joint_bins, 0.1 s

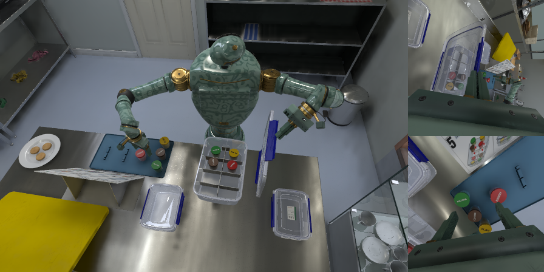R joints 85 71 -61 103 140 -135 -73, 457 -408 177, 0 1 -100, -43 -90 -1, 82. L joints 111 60 -59 98 -95 96 25, 508 231 427, 41 -65 -64, -6 -72 69, 2. Torso joints 291. Base. Camera 1062 34 1204, -57 -10 -82, -9 99 -7

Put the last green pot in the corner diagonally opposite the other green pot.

119 130 134 118 117 137 111 198 128 128 128 128 128 128 128 1 128 128 128 128
